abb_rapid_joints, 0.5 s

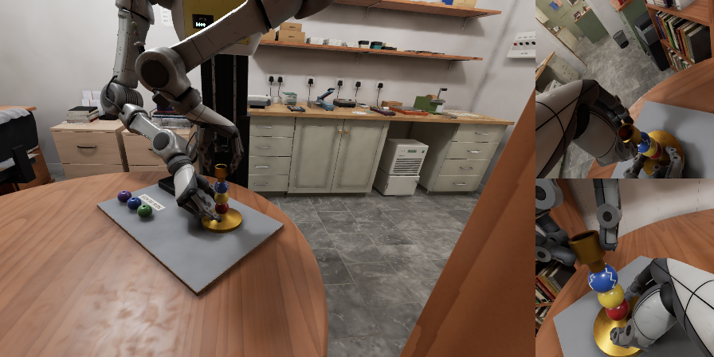R joints 12 18 -56 83 -16 -24 106, 539 46 43, 8 74 -66, 99 -14 -3, 27, tips 14 21 134, 17 80 136, 7 47 78, -11 44 70. L joints 80 18 -103 92 87 -97 -166, 538 52 163, 0 0 -100, 19 -98 0, 25, tips 15 -29 135, 26 -71 136, 7 -69 136, -11 -44 71. Torso joints 856. Base. Camera 1071 120 392, -90 8 -43, 5 100 6
T_ROB_R: MoveAbsJ [12.0,17.6,-56.2,83.4,-16.1,-24.2,106.4], vmax, fine, tool0;
T_ROB_R: g_MoveTo 26.7;
T_ROB_R: Set_thumb [13.7,20.8,134.3];
T_ROB_R: Set_index [16.8,80.2,135.6];
T_ROB_R: Set_middle [6.8,47.2,78.4];
T_ROB_R: Set_ring [-10.8,43.7,69.9];
T_ROB_L: MoveAbsJ [80.1,17.7,-102.5,92.3,87.2,-96.9,-166.5], vmax, fine, tool0;
T_ROB_L: g_MoveTo 24.9;
T_ROB_L: Set_thumb [15.0,-29.4,134.8];
T_ROB_L: Set_index [25.7,-71.4,135.9];
T_ROB_L: Set_middle [7.0,-69.4,135.8];
T_ROB_L: Set_ring [-11.1,-44.0,71.1];
Set_torso [856.1];
Set_base [0.0,0.0,0.0];

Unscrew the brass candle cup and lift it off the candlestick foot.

T_ROB_R: MoveAbsJ [11.9,17.2,-56.2,82.3,-16.4,-23.8,106.2], vmax, fine, tool0;
T_ROB_R: g_MoveTo 25.2;
T_ROB_R: Set_thumb [13.7,21.8,134.3];
T_ROB_R: Set_index [16.3,78.7,135.6];
T_ROB_R: Set_middle [6.8,47.3,77.9];
T_ROB_R: Set_ring [-10.8,43.7,70.0];
T_ROB_L: MoveAbsJ [77.3,18.0,-96.0,82.3,100.0,-97.2,-149.7], vmax, fine, tool0;
T_ROB_L: g_MoveTo 6.9;
T_ROB_L: Set_thumb [16.2,-45.2,130.4];
T_ROB_L: Set_index [24.8,-61.5,133.8];
T_ROB_L: Set_middle [6.0,-64.5,132.9];
T_ROB_L: Set_ring [-11.1,-44.0,66.8];
Set_base [0.0,0.1,0.0];
